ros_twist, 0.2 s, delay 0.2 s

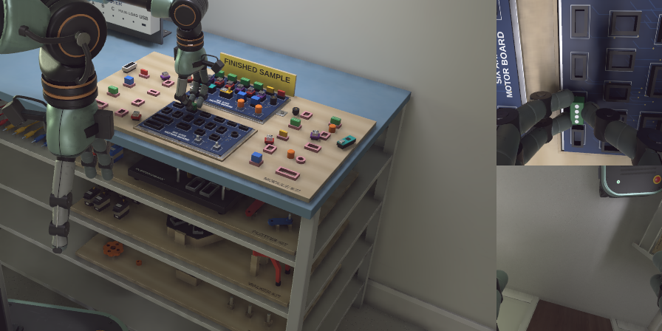R 326 -371 1068, 0 0 -100, 0 100 0, 126, tips 0 -75 146, 12 74 147, -12 74 147. L 328 351 827, 3 6 -100, -41 -91 -7, 5, tips 0 10 144, 12 -13 146, -12 -12 146. Base. Camera 586 -1018 1584, -7 83 -55, 99 13 6

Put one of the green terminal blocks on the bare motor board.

right_twist: {linear: {x: -0.002, y: 0.000, z: 0.000}, angular: {x: 0.00, y: 0.00, z: 0.00}}
right_gripper: {position: 0.126}
right_thumb: {thumb_x: 0.000, thumb_y: 0.000, thumb_z: 0.000}
right_index: {index_x: 0.000, index_y: 0.000, index_z: 0.000}
right_middle: {middle_x: 0.000, middle_y: 0.000, middle_z: 0.000}
left_twist: {linear: {x: -0.002, y: 0.001, z: 0.002}, angular: {x: 0.00, y: 0.00, z: 0.00}}
left_gripper: {position: 0.000}
left_thumb: {thumb_x: 0.000, thumb_y: 0.000, thumb_z: 0.000}
left_index: {index_x: 0.000, index_y: 0.000, index_z: 0.000}
left_middle: {middle_x: 0.000, middle_y: 0.000, middle_z: 0.000}
cmd_vel: {linear: {x: 0.000, y: 0.000}, angular: {z: 0.00}}
